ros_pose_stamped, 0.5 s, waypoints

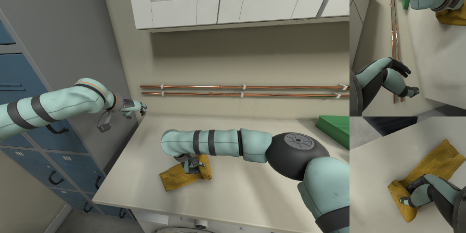R 475 9 36, 44 -77 -46, -24 39 -89, 7, tips 13 30 105, 18 50 106, 3 49 105. L 524 297 225, 47 34 -81, -67 74 -8, 39, tips 12 -13 105, 18 -65 105, 3 -65 106. Base. Head 15 24. Camera 168 25 480, 81 23 -54, 25 -97 -4
right_pose: {position: {x: 0.4747, y: 0.0088, z: 0.0357}, orientation: {x: -0.225, y: 0.824, z: -0.504, w: 0.132}}
right_gripper: {position: 0.0072}
right_thumb: {thumb_x: 0.0133, thumb_y: 0.0300, thumb_z: 0.1050}
right_index: {index_x: 0.0177, index_y: 0.0502, index_z: 0.1059}
right_middle: {middle_x: 0.0034, middle_y: 0.0495, middle_z: 0.1052}
left_pose: {position: {x: 0.5236, y: 0.2974, z: 0.2249}, orientation: {x: -0.354, y: 0.884, z: 0.075, w: 0.296}}
left_gripper: {position: 0.0390}
left_thumb: {thumb_x: 0.0124, thumb_y: -0.0134, thumb_z: 0.1046}
left_index: {index_x: 0.0176, index_y: -0.0650, index_z: 0.1052}
left_middle: {middle_x: 0.0032, middle_y: -0.0650, middle_z: 0.1055}
base: {forward: 0.0000, left: 0.0000, turn_left: 0.000}
head: {pan: 0.260, tilt: 0.419}

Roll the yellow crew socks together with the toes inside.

right_pose: {position: {x: 0.4698, y: 0.0176, z: 0.0319}, orientation: {x: -0.228, y: 0.822, z: -0.504, w: 0.134}}
right_gripper: {position: 0.0000}
right_thumb: {thumb_x: 0.0133, thumb_y: 0.0334, thumb_z: 0.1040}
right_index: {index_x: 0.0176, index_y: 0.0480, index_z: 0.1053}
right_middle: {middle_x: 0.0035, middle_y: 0.0483, middle_z: 0.1047}
left_pose: {position: {x: 0.5236, y: 0.2971, z: 0.2249}, orientation: {x: -0.354, y: 0.884, z: 0.075, w: 0.296}}
left_gripper: {position: 0.0391}
left_thumb: {thumb_x: 0.0125, thumb_y: -0.0132, thumb_z: 0.1046}
left_index: {index_x: 0.0176, index_y: -0.0644, index_z: 0.1052}
left_middle: {middle_x: 0.0033, middle_y: -0.0651, middle_z: 0.1055}
base: {forward: -0.0001, left: 0.0000, turn_left: 0.000}
head: {pan: 0.260, tilt: 0.421}
